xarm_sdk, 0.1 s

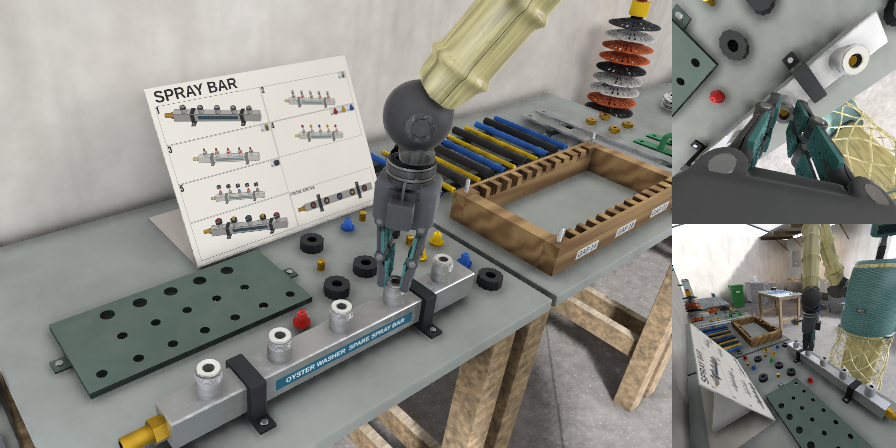R 632 -94 112, -1 0 -100, -93 -37 0, 19. Base. Camera 273 530 613, 52 -68 -52, -77 -63 6
arm.set_servo_cartesian([631.7, -94.3, 111.5, 179.7, 0.3, -68.5])
arm.set_gripper_position(145)
base.move(0.0, 0.0, 0.0)

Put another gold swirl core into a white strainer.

arm.set_servo_cartesian([632.7, -96.4, 117.3, 179.7, 0.3, -68.0])
